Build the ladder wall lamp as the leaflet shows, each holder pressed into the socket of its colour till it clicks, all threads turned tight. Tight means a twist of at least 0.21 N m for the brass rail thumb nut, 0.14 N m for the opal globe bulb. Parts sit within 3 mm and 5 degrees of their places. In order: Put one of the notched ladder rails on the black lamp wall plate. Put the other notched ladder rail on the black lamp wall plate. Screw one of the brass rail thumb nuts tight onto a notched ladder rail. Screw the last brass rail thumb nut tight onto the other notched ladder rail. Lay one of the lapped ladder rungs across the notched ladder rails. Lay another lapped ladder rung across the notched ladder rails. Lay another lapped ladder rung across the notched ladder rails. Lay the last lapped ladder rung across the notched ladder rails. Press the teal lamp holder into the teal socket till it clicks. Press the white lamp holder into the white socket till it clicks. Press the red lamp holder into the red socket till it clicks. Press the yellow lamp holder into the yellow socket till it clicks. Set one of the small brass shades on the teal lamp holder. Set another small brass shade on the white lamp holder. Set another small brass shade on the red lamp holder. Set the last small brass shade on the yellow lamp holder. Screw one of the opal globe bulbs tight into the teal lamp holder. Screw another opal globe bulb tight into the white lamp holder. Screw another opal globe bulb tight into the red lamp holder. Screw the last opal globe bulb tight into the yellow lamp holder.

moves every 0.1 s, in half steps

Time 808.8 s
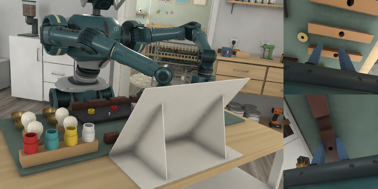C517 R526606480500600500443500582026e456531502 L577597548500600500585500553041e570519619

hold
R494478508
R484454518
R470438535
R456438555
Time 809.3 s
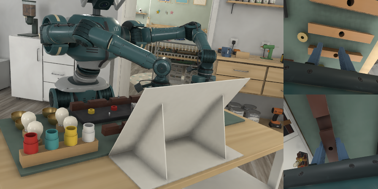C517 R522598485500600499443501582026e451522499 L577597548500600500585500553041e570520619

R446446565
R441454569e447426492
R439462572
R439466572
R442476571
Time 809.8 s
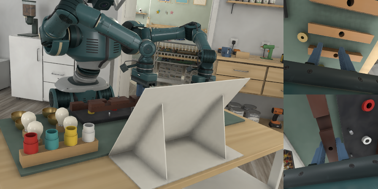C517 R507586503501600499443501582026e437503496 L577597548500600500585500553041e570520619

R446490565
R464512543
R486528517
R498522503
hold
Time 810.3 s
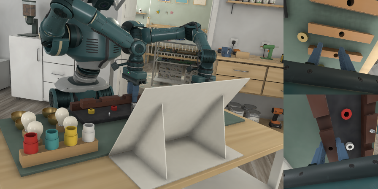C517 R499589512500600500443500582026e434500496 L578597548500600500585500553041e570520619

R500498500
hold
R500500500
R502502501
R502506501
R503510500
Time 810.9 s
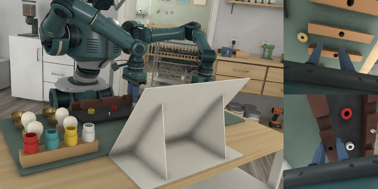C517 R499590512500600500443500582026e434500496 L577597548500600500585500553041e570520619

R502512501
R500516500
R500520500
R500522500e509506501
R500522500e510504503
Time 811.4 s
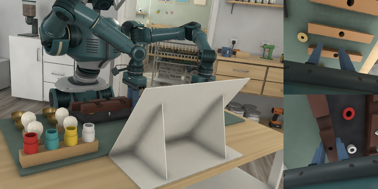C517 R500595512500600500443500582026e436503496 L577597548500600500585500553041e570520619

R500522500
R500522500
R500522500
R500520500
R500512500
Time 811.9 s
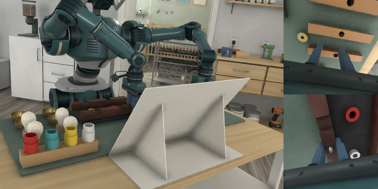C517 R500601512500600500443500582026e438505495 L577597548500600500585500553041e570520619

hold
hold
R500502500500500500512 L489486492
R500498500 L473474483
R497476500 L452480468500502500500
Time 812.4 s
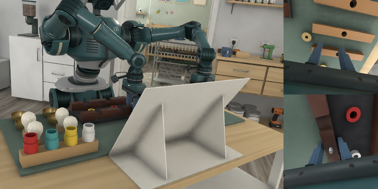C517 R500601512500600500443500582038e438506495 L575594546500600500585500553041e570518618

R497448498 L435498456501504498500
R492424487 L435520456503504500500
R484414471 L448534463
R472420450 L471540479499502502500
R460436432500500500516e433478487 L490534493
